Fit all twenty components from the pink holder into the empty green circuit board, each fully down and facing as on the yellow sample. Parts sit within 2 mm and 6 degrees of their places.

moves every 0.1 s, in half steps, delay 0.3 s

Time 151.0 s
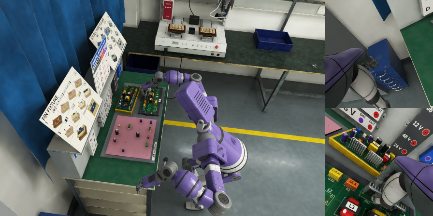C547 R487852614500600500401500511012t515532624i524558625m507559625r490544555e585804609 L500821394500600500598500519096t515512623i521394624m504394625r487393622e587786359

R496508500500502488500
R495510498500502491500
R497510499t502511497
R500510500
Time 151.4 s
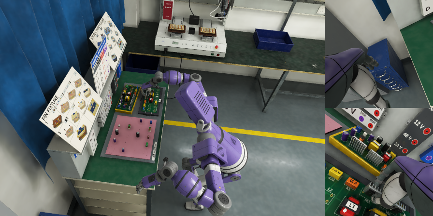C547 R487853614503600500401503512012t515532624i524558625m507559625r490544555e584805609 L500821394500600500598500519096t515512623i521394624m504394625r487393622e587787359

R500510500
hold
hold
hold
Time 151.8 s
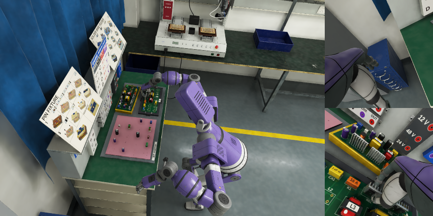C547 R486855614506600500401506512012t516532624i524558625m507559625r490544555e582805609 L500821394500600500598500519096t515512623i521394624m504394625r487393622e587787359

R500500500500498500500
hold
R500502500499498498500
hold
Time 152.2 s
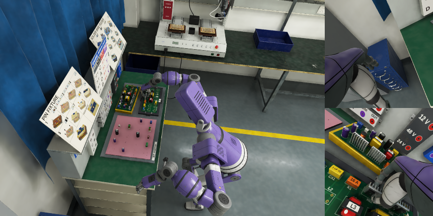C547 R486855614506600500401506512012t516532624i524558625m507559625r490544555e582805609 L500821394500600500598500519096t515512623i521394624m504394625r487393622e587787359

R500502500
hold
hold
Rt501505498i499497499m500498499
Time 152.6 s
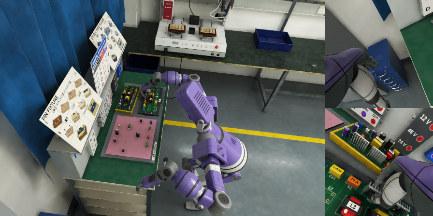C547 R486855614507600499401507511012t516532624i524558625m507559625r490544555e582805609 L500821394500600500598500519096t515512623i521394624m504394625r487393622e587787359

Rt499500500i500499500m500499500
Rt500499500i500501500m500501500
Rt500499500i500502500m500502500
Rt500498500i500503500m500503500
R501502502t500497500i500503500m500503500
Rt500494500i500508500m500508500r500498504
R500500500t500496500r500499505
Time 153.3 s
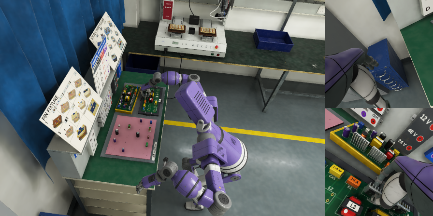C547 R486856614507600499401507511015t516530624i524560625m507560625r490544555e582805609 L500821394500600500598500519096t515512623i521394624m504394625r487393622e587787359

Rr500499505
Rr500499505
R499490498r500499505
R500472496r500498504
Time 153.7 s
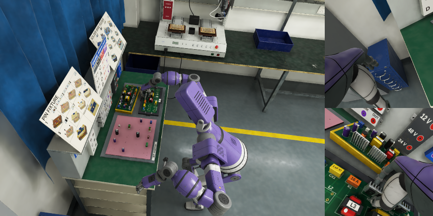C547 R486856614507600499401507511027t516525624i524567625m507567625r490542559e582805609 L500821394500600500598500519096t515512623i521394624m504394625r487393622e587787359

R503460477
R507460450
R507470423499500503500r500500501
R509482406
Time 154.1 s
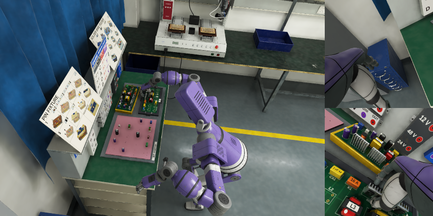C547 R486853613507600499401507511029t515525624i524569625m507569625r490541565e582805609 L500821394500600500598500519096t515512623i521394624m504394625r487393622e587787359

R511494397
R510498391500500500500
R510500391e480496497 Le500502500
R511500393499500503500e476492498
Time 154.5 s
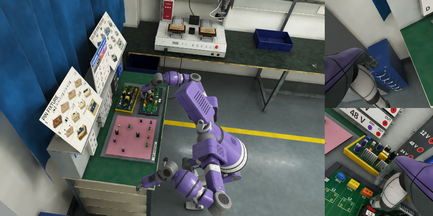C547 R488847599505600499401505511029t515525624i524569625m507569625r490540566e583804609 L500821394500600500598500519096t515512623i521394624m504394625r487393622e587787359

R511500393
R512502395
R511502393501500502500
R511500393
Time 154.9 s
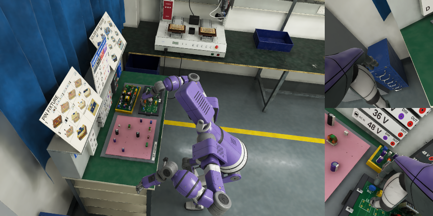C547 R490846576504600500401504512029t515525624i524569625m507569625r490540566e579803608 L500821394500600500598500519096t515512623i521394624m504394625r487393622e587787359

R509500394499498503500
R511500393
R512502395498500501500e417500457
R511502393e412496449
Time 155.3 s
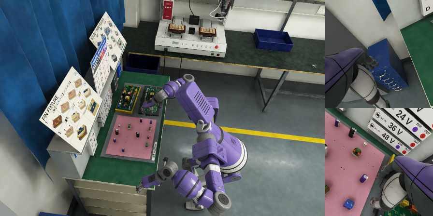C547 R493847553502600500401502512029t515525624i524569625m507569625r490540566e568804605 L500821394500600500598500519096t515512623i521394624m504394625r487393622e587787359

R510508398501500502500e413500443
R509518410e424508442
R506528437
R503534464
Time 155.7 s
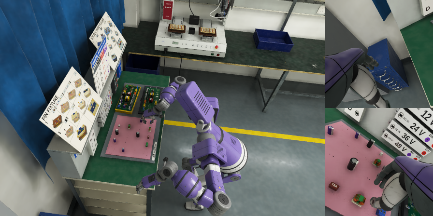C547 R495847530501600500401501511029t515525624i524569625m507569625r490540566e551804597 L500821394500600500598500519096t515512623i521394624m504394625r487393622e587787359

R503530485
hold
R500502500
hold
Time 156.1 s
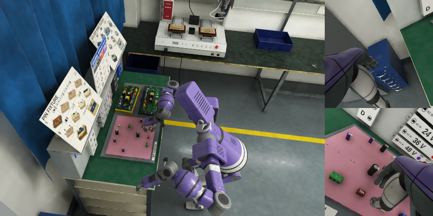C547 R496852516500600500401500511029t515525624i524569625m507569625r490540566e539807587 L500821394500600500598500519096t515512623i521394624m504394625r487393622e587787359

hold
R498518485t500504500i500495500m500496500
R496534472
R495536475i500495500m500496500
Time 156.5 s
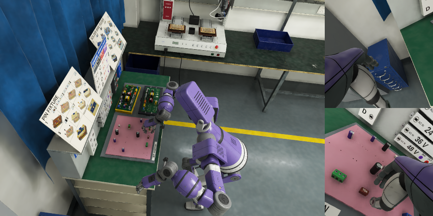C547 R497854515500600500401500511029t515525624i524569625m507569625r490540566e538808587 L500821394500600500598500519096t515512623i521394624m504394625r487393622e587787359

R498530485t499503500i500495500m500496500
R501518493t499503500i500495500m500496500
Rt500503500i500495500m500496500
Rt500503500i500494500m500496500
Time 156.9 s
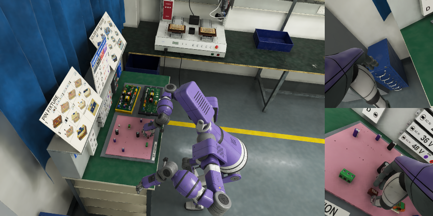C547 R496860511500600500401500511021t516528624i524563625m507564625r490540566e535812583 L500821394500600500598500519096t515512623i521394624m504394625r487393622e587787359

R500500500t500503500i500494500m500496500
Rt500503500i500494499m500496500
Rt500501500i500499499m500495500
Rt500499500m500495500
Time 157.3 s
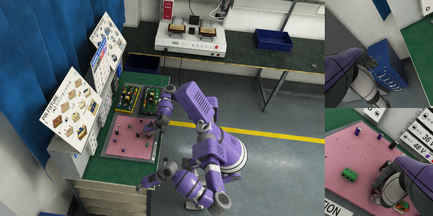C547 R496861510500600500401500511011t515532624i524557626m507559625r490540566e535813582 L500821394500600500598500519096t515512623i521394624m504394625r487393622e587787359

R500498500t500504499i499497499m499500499
R500488500t501509498i499494499m499499499r500500498
R501474502t501514496i498492498m499497498r500500497e499480503
R502458512t501512497r500500497e507470512
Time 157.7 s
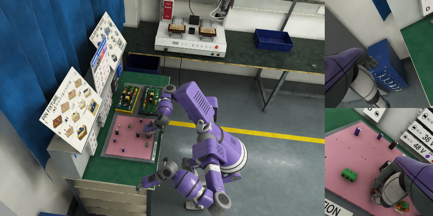C547 R496861510500600500401500511010t515531624i524556625m507555626r490540566e535813583 L500821394500600500598500519096t515512623i521394624m504394625r487393622e587787359

R503448530m500494498r500500497
R508454560m500494497r500500497
R513468584r500500497
R515480597
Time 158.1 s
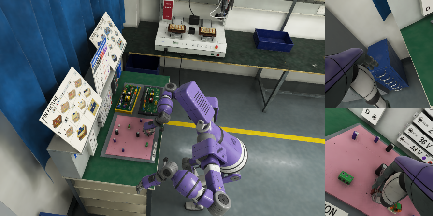C547 R496855512500600500401500511007t514534624i524555626m506557625r490540563e535809584 L500821394500600500598500519096t515512623i521394624m504394625r487393622e587787359

R516490603r500501497
R515496604
R516498606
R515496604r500501498
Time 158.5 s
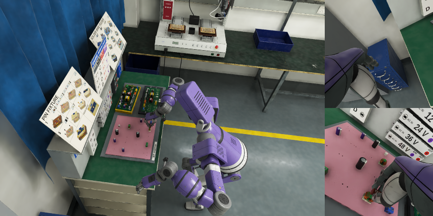C547 R499848530500600500401500511007t514534624i524554626m506556625r490540560e550806596 L500821394500600500598500519096t515512623i521394624m504394625r487393622e587787359

R515496604
R516496606
R516498603r500501499
R516500603
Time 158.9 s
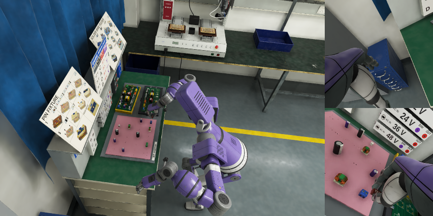C547 R502848553500600500401500511007t514534624i524554626m506556625r490542557e573805607 L500821394500600501598500519096t515512623i521394624m504394625r487393622e587787359

R514504600
R511516590e559498499
R510528572e541504500
R506536543
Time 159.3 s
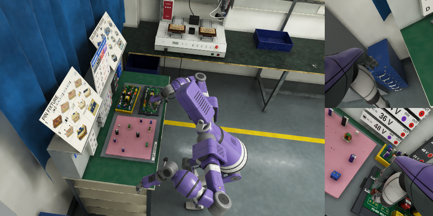C547 R505847575500600500401500511007t514534624i524554626m506556625r490543556e593803610 L500821394500600500598500519096t515512623i521394624m504394625r487393622e587787359

R503536517
R500526504
hold
R500500500
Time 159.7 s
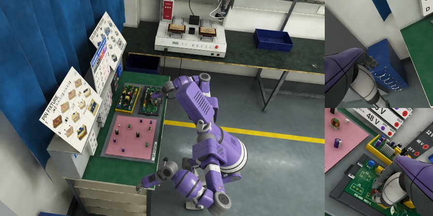C547 R507854587500600500401500511007t514534624i524554626m506556625r490543556e603803609 L500821394500600500598500519096t515512623i521394624m504394625r487393622e587787359

hold
R500500500500502500500
R497504499498508497500
R496508497496514493500
R497510499497512495500
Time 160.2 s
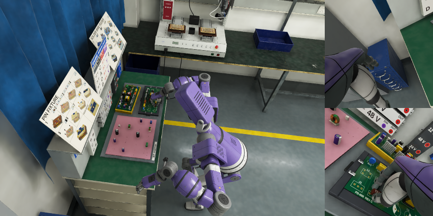C547 R507856588500600500401500511007t514534624i524554626m506556625r490543556e603803609 L500821394500600500598500519096t515512623i521394624m504394625r487393622e587787359

R498510501
R500510500
R500510500
hold
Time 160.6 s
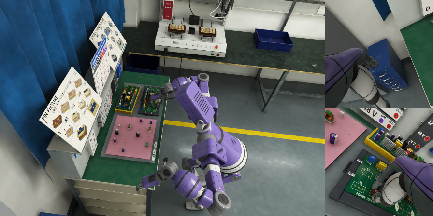C547 R507857588504600498402504519007t514534624i524554626m506556625r490543556e600803609 L500821394500600500598500519096t515512623i521394624m504394625r487393622e587787359

hold
R500500500
hold
Rt501509497i499495498m500496498
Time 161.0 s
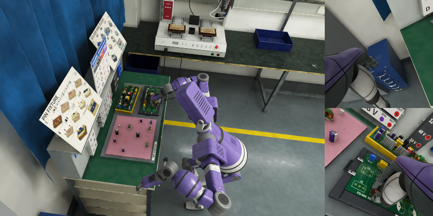C547 R507859588504600498402504519007t514534624i524554626m506556625r490543556e600803609 L500821394500600500598500519096t515512623i521394624m504394625r487393622e587787359

Rt500503499i500498499m500499499
Rt500499500i500501500m500501500
Rt500499500i500501500m500501500
Rt500498500i500502500m500502500
Rt500498500i500503500m500502500
Rt500495500i500507500m500506500r500499502
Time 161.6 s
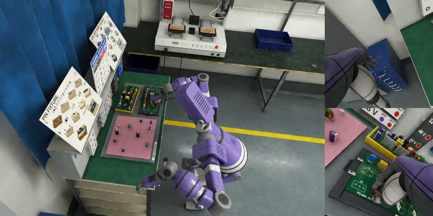C547 R507859588503600498402504519009t514533624i524555626m507557625r490543556e600803609 L500821394500600500598500519096t515512623i521394624m504394625r487393622e587787359

Rt501490500i500514500m500511500r500499505
Rt501492500m500511500r500499505
Rt501496500r500499506
Rr500499505
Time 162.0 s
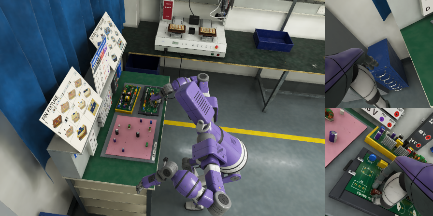C547 R507859588503600498402504519015t514530624i524559626m507560625r490543556e600803609 L500821394500600500598500519096t515512623i521394624m504394625r487393622e587787359

Rr500499504
R500498500
R499482494r500500501
R498466485r500500501
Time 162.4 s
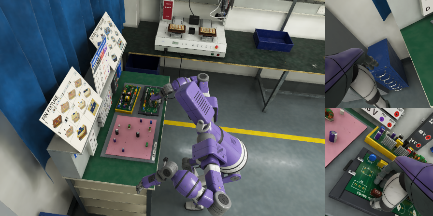C547 R507859588503600498402504519034t515522624i524571626m507571625r490541563e600803609 L500821394500600500598500519096t515512623i521394624m504394625r487393622e587787359

R494462460500498500500
R490468432
R485476412501496502500
R485484399501496502500
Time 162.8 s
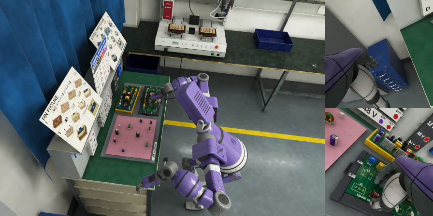C547 R506855586503600498402504519034t515523624i524571626m507571625r490540566e600803609 L500821394500600500598500519096t515512623i521394624m504394625r487393622e587787359

R484488394501496502500
R484490394501494502500e408502487
R483492392502494503500e402498481
R484494397502496503500
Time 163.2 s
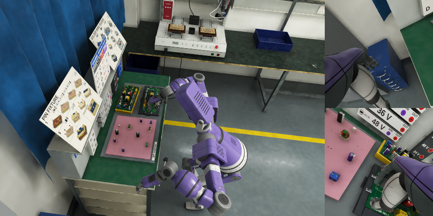C547 R504850569502600499401503517034t515523624i524571626m507571625r490540566e589804609 L500821394500600500598500519096t515512623i521394624m504394625r487393622e587787359

R487500407501496502500
R489506419
R492518445
R495526471
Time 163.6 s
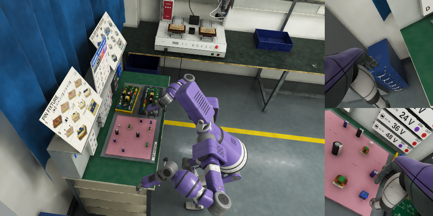C547 R500848546500600500401500513034t515523624i524571626m507571625r490540566e568804605 L500821394500600500598500519096t515512623i521394624m504394625r487393622e587787359

R498520488498498501500
hold
hold
hold
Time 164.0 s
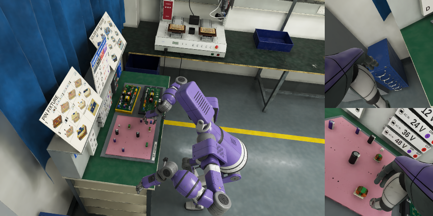C547 R498851534500600501401500512034t515523624i524571626m507571625r490540566e555807600 L500821394500600500598500519096t515512623i521394624m504394625r487393622e587787359

R499516487t500505500i500494500m500495500
R499534473
R497538474t500505500i500493500m500495500e475512484
R497528483t500504500i500493500m500495500
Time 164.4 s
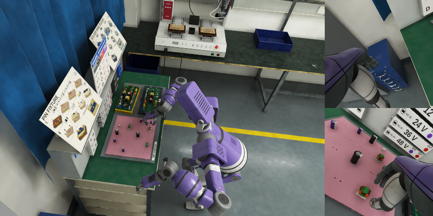C547 R498852533500600500401500511034t515523624i524571626m507571625r490540566e555807600 L500821394500600500598500519096t515512623i521394624m504394625r487393622e587787359

R498514492t500504500i500493500m500495500
Rt500504500i499493499m500495500
Rt500504500i499493499m500495500
Rt500504500i500499500m500495500
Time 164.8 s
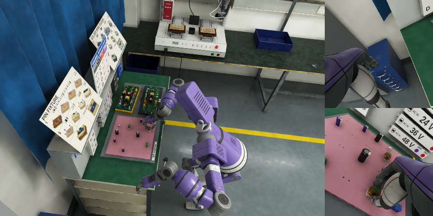C547 R498859529500600500401500511021t515528624i524563626m507565625r490540566e551810597 L500821394500600500598500519096t515512623i521394624m504394625r487393622e587787359

Rt500499500m500495500
Rm500497500
Rt500506499i499495499m500498499
Rt501512497i499494498m499498498r500500497
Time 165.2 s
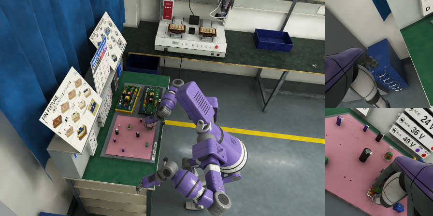C547 R498859528500600500401500511012t515531625i524558626m507559625r490540566e551810597 L500821394500600500598500519096t515512623i521394624m504394625r487393622e587787359

R501488502t501515496i499493498m499496498
R501474506t501513496m499495497r500500497
R499464523r500500497
R499462547i498493497r500500497
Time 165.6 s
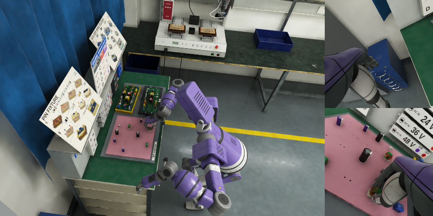C547 R498859528500600500401500511011t515532625i524557626m507558625r490540565e551810597 L500821394500600500598500519096t515512623i521394624m504394625r487393622e587787359

R497468573t501511497r500500497
R497480593
R499490604m500495498r500501497
R499494608
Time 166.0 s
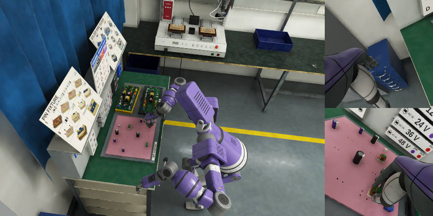C547 R498853533500600500401500511010t515533624i524557626m506558625r490540561e555807600 L500821394500600500598500519096t515512623i521394624m504394625r487393622e587787359

R497494609
R496496608r500501498
R497496605
R497498605
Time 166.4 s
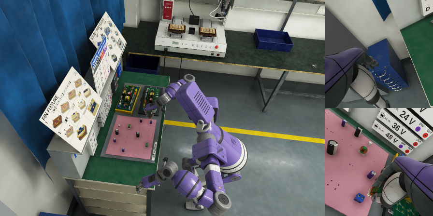C547 R497850555500600500401500511010t515533624i524557625m506558625r490541558e574805607 L500821394500600500598500519096t515512623i521394624m504394625r487393622e587787359

R497504598
R498510583
R499520556
R499526531
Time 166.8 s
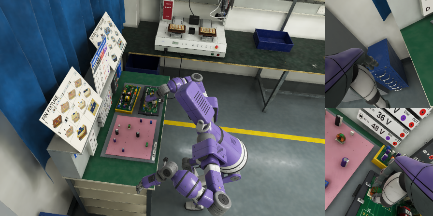C547 R496849577500600500401500511010t515533624i524557625m506558625r490542556e588804609 L500821394500600500598500519096t515512623i521394624m504394625r487393622e587787359

R498520513
hold
R500500500
hold
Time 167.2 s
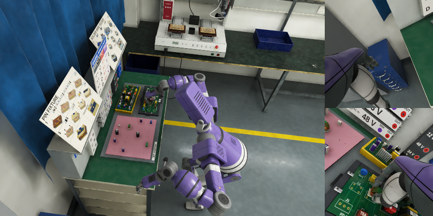C547 R496853590500600500401500511010t515533624i524557625m506558625r490542556e593804610 L500821394500600500598500519096t515512623i521394624m504394625r487393622e587787359

hold
R497504499500506496500
R497508499498508492500
R497510499499506494500
R497508499
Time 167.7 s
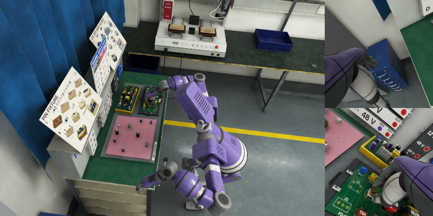C547 R496854591500600500401500511010t515533624i524557625m506558625r490542556e593804610 L500821394500600500598500519096t515512623i521394624m504394625r487393622e587787359

R500510500
R502510499
hold
R500502500
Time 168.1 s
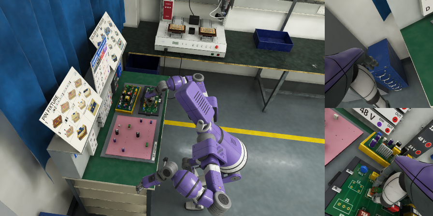C547 R495855591503600499401504515010t515533624i524557625m506558625r490542556e590804609 L500821394500600500598500519096t515512623i521394624m504394625r487393622e587787359

hold
hold
Rt501509497i499495498m500496498r500501500
Rt500503499i500498499m500499499r500501500
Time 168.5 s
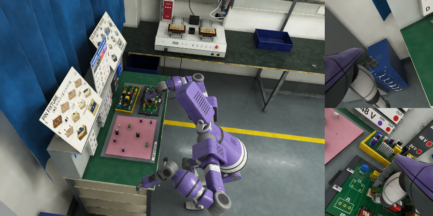C547 R496857591503600499401504515010t515533624i524557625m506558625r490542556e590804609 L500821394500600500598500519096t515512623i521394624m504394625r487393622e587787359

Rt500499500i500501500m500501500r500499500
Rt500499500i500501500m500501500r500499500
Rt500498500i500502500m500502500
Rt500498500i500502500m500503500
Rt500495500i500507500m500506500r500500502
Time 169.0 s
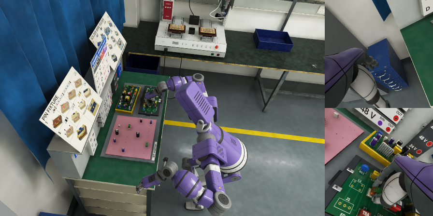C547 R496857591503600499401504515012t514531624i524558626m506559625r490542556e590804609 L500821394500600500598500519096t515512623i521394624m504394625r487393622e587787359

Rt501497500r500499505
Rt501499500r500499505
Rr500499506
Rr500499505
